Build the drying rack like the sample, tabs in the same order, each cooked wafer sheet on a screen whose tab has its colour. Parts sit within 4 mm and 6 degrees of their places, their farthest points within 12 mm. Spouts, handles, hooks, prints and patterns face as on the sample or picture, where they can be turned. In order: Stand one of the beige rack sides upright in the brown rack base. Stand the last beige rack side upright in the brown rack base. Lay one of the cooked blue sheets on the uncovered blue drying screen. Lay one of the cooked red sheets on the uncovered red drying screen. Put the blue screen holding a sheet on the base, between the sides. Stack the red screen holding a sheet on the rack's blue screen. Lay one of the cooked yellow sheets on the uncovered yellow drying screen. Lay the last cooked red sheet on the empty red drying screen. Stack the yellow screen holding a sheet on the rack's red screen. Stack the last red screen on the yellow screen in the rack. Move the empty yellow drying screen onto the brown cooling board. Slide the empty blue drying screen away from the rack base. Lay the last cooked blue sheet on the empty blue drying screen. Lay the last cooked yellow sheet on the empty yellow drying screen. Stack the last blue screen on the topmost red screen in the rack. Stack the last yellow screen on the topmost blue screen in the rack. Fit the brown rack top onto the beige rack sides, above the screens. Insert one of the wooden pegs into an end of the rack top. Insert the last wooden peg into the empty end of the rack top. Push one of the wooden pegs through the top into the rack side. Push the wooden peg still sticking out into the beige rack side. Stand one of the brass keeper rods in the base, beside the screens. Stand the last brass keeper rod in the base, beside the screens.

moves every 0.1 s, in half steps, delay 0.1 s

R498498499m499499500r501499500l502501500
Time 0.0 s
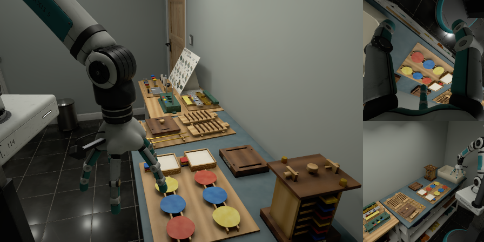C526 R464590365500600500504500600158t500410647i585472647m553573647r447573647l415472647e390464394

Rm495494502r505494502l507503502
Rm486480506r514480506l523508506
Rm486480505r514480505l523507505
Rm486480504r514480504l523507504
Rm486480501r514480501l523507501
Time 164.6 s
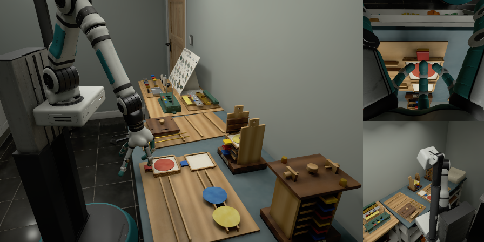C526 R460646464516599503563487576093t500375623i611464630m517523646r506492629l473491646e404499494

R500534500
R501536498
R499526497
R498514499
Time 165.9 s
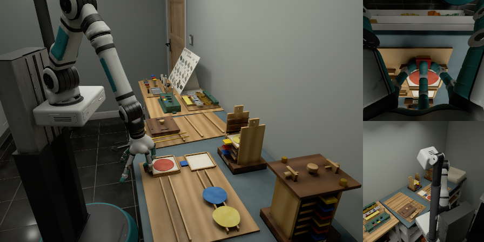C526 R461654464516599503563487576087t500376623i611464630m515517646r504494633l480491646e409503490

Rm489490493r499502502l513508492
hold
Rr498503503
hold
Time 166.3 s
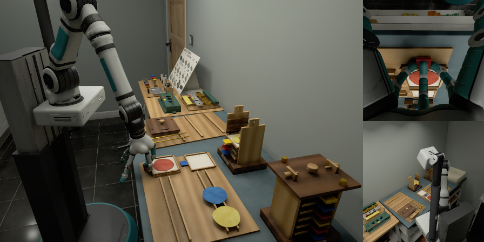C526 R461654464516599503563487576087t500376623i611464630m515516646r504494633l480491646e409503490

hold
R497484501501500496500
R498470499502500494500
R498466499502500494500
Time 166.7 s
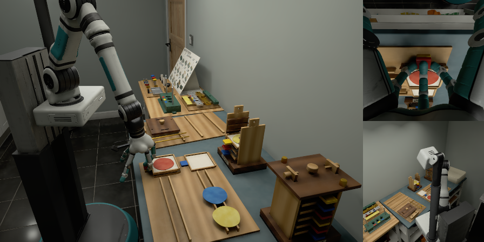C526 R461652464517598504563486576087t500376623i611464630m515517646r504494633l480491646e408503491

R497470501502500494500
R497480501
hold
hold
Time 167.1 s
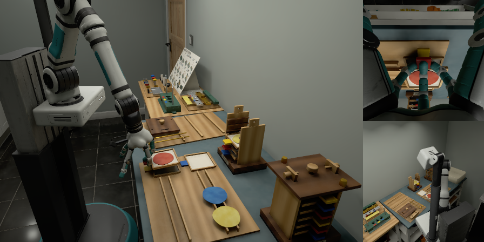C526 R461647464520598505563483576086t500376623i611464630m515517646r504494633l480491646e404500493

hold
R500492500499500502500
R502484501500500504500
R510474502500500506500
R525468501497500507500
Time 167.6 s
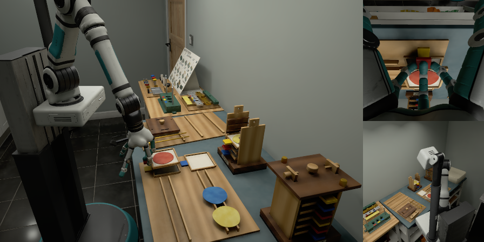C526 R461645464518598505563485576086t500376623i611464630m515517646r504494633l480491646e403499494

R548466503
R565468504
R573468505
R573466505
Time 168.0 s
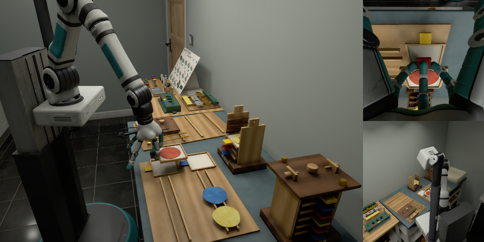C526 R470639464515599503564488576086t500376623i611464630m515517646r504494633l480491646e405499496

R573466505
R573466506
R573466506
R573466505
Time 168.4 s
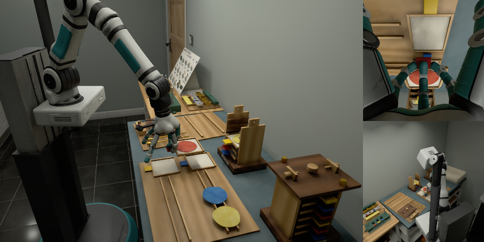C526 R487632466515599503564488576086t500376623i611464630m515517646r504494633l480491646e410501498

R573466505
R571468506
R565478508
R557488509
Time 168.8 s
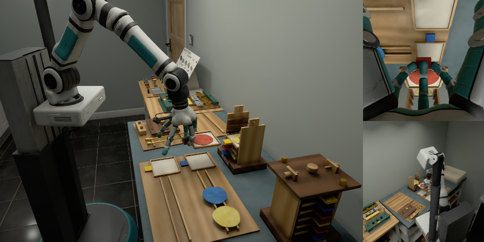C526 R501626467514599503564488576086t500376623i611464630m515517646r504494633l480491646e416505498

R544498508
R531500508
R516500504
hold
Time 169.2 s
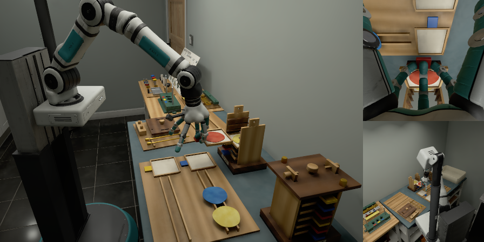C526 R513624469514599503564488576086t500376623i611464630m515517646r504494633l480491646e422510498

hold
hold
R507498503
R518498505
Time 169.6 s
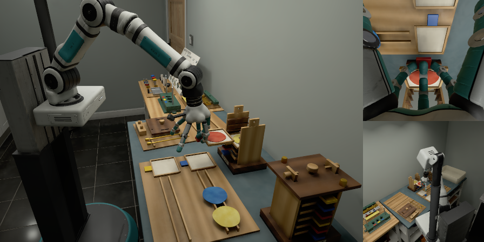C526 R514624469515599503564488576086t500376623i611464630m515517646r504495633l480491646e423510498

R525498507
R528498506500500500500
R529498507
R531496508
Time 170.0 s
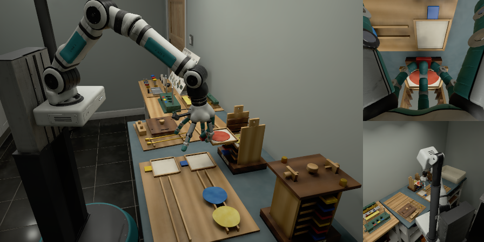C526 R519624471515599503564488576086t500376623i611464630m515517646r504495633l480491646e426513498

R541498509
R551498513
R557500513
R559498514
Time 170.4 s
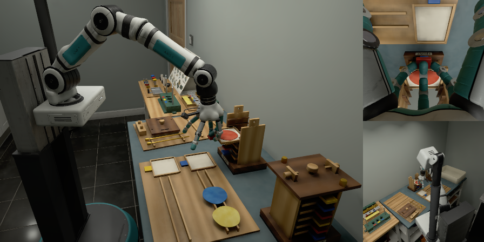C526 R528624473514599503564488576086t500376623i611464630m515517646r504495633l480491646e431518499

R555500513
R547500512
R533502508
R519504505
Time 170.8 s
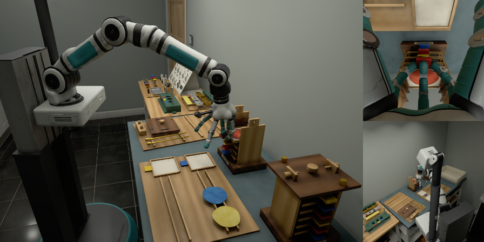C526 R539625476514599503564488576086t500376623i611464630m515517646r504495633l480491646e439528499

hold
hold
R498498499
hold
